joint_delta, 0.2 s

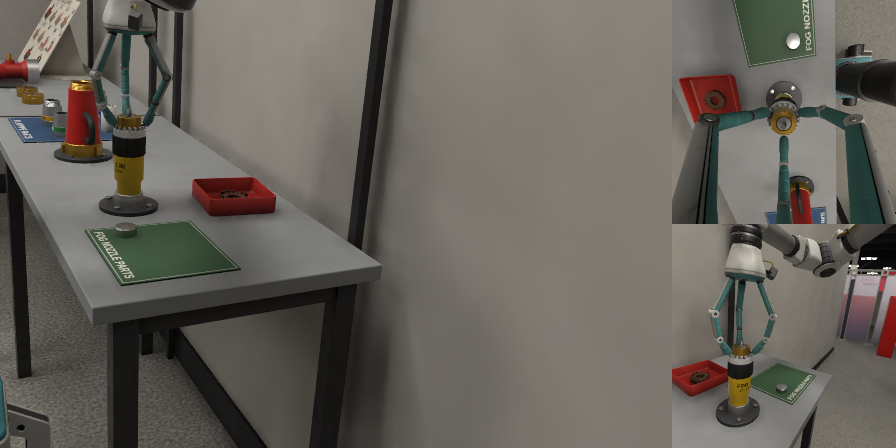R joints 62 26 -79 110 -115 96 114, 370 9 926, 0 0 -100, -82 57 0, 50, tips 0 -32 199, 27 16 199, -27 16 200. Torso joints 469. Base. Camera 131 -1207 1189, 46 83 -33, 89 -45 10

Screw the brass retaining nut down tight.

R538504457498526465169501t500500500i500500500m500500500 B500500500
